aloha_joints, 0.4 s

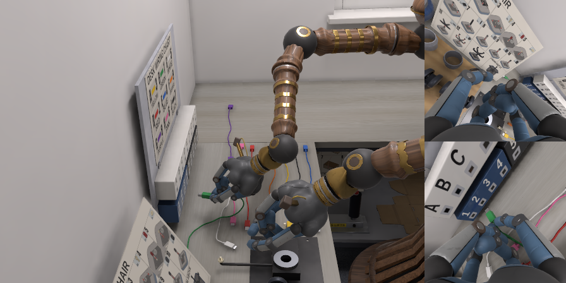R joints -12 97 -118 84 52 -78 -64, 757 233 80, 74 -9 -67, -66 8 -74, 0, tips 0 22 142, 11 0 176, 0 -24 106, -11 0 175. L joints 106 117 -106 128 50 -20 -116, 597 602 241, 77 7 -63, 63 5 78, 0, tips 0 -22 142, 20 0 178, 0 24 106, -20 0 178. Torso joints 188. Base. Camera 508 1443 962, 17 -85 -49, -98 -17 -6
[1.844, 2.048, -1.848, 2.242, 0.879, -0.346, -2.019, 0.00, 0.000, -0.022, 0.142, 0.020, 0.000, 0.178, 0.000, 0.024, 0.106, -0.020, 0.000, 0.178, -0.202, 1.699, -2.068, 1.464, 0.913, -1.354, -1.125, 0.00, 0.000, 0.022, 0.142, 0.011, 0.000, 0.176, 0.000, -0.024, 0.106, -0.011, 0.000, 0.175, 0.188, 0.000, 0.000, 0.000]

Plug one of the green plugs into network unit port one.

[1.843, 2.047, -1.848, 2.242, 0.879, -0.346, -2.018, 0.00, 0.000, -0.034, 0.122, 0.020, 0.000, 0.178, 0.000, 0.026, 0.113, -0.019, 0.000, 0.178, -0.219, 1.689, -2.075, 1.431, 0.855, -1.215, -1.236, 0.00, 0.000, 0.035, 0.121, -0.009, 0.000, 0.162, 0.000, -0.025, 0.113, 0.008, -0.001, 0.163, 0.188, 0.000, 0.000, 0.000]
